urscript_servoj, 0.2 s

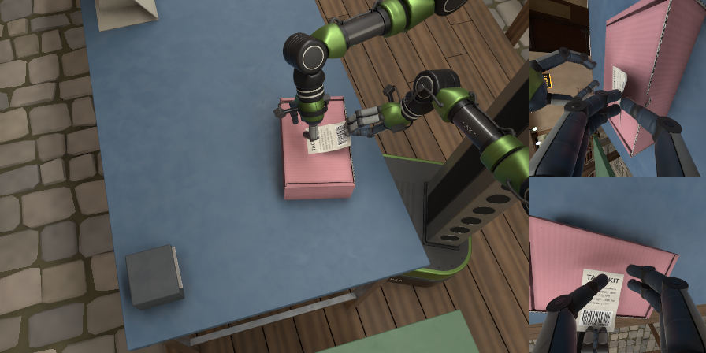R joints -37 19 71 32 -87 94, 463 112 136, 8 -12 -99, 52 -84 14, 25, tips 0 -22 146, 12 21 146, -12 20 146. L joints -56 -27 107 -21 -72 74, 345 98 128, 85 19 -48, -47 -10 -88, 0, tips 0 12 144, 12 -3 145, -12 -2 145. Torso joints 807. Base. Camera 460 718 1105, 7 -42 -90, -99 -17 0
servoj([-0.6424, 0.3345, 1.2317, 0.5506, -1.5151, 1.6476]) # right
rq_move(204) # right
set_thumb([0.000, -0.022, 0.146]) # right
set_index([0.012, 0.021, 0.146]) # right
set_middle([-0.012, 0.020, 0.146]) # right
servoj([-0.9833, -0.4779, 1.8628, -0.3606, -1.2647, 1.2886]) # left
rq_move(255) # left
set_thumb([0.000, 0.012, 0.144]) # left
set_index([0.012, -0.003, 0.145]) # left
set_middle([-0.012, -0.002, 0.145]) # left
set_torso([0.807])
set_base([0.000, 0.000, 0.0000])

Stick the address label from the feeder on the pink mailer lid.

servoj([-0.6322, 0.3397, 1.2299, 0.5584, -1.5245, 1.6313]) # right
set_index([0.012, 0.020, 0.147]) # right
set_middle([-0.012, 0.021, 0.146]) # right
servoj([-1.0992, -0.4846, 1.7966, -0.5756, -1.2105, 1.4775]) # left
rq_move(254) # left
set_thumb([0.000, 0.009, 0.144]) # left
set_index([0.012, 0.000, 0.144]) # left
set_middle([-0.012, 0.001, 0.144]) # left
